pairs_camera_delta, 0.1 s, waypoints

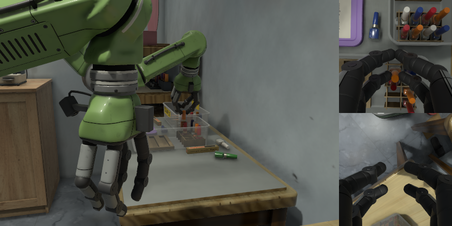R -73 118 375, -2 97 24, 38 -21 90, 24, tips 18 -20 147, 18 20 147, -18 20 146, -18 -20 146. L 50 -18 984, -11 78 61, 97 -4 22, 0, tips 18 5 146, 18 -7 146, -18 -12 147, -18 12 147. Base. Camera 337, 1 -97 -23

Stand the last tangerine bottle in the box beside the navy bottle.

R: position x=-1 y=+0 z=+0 grip=+1 thumb thumb_x=+0 thumb_y=+0 thumb_z=+0 index index_x=+0 index_y=+0 index_z=+1 middle middle_x=+0 middle_y=+0 middle_z=+1 ring ring_x=+0 ring_y=+0 ring_z=+1 | L: position x=-1 y=+8 z=+2 thumb thumb_x=+0 thumb_y=-3 thumb_z=-1 index index_x=+0 index_y=+4 index_z=-1 middle middle_x=+0 middle_y=+6 middle_z=-2 ring ring_x=+0 ring_y=-6 ring_z=-2 | base forward=+0 left=+0 turn_left=+0.0
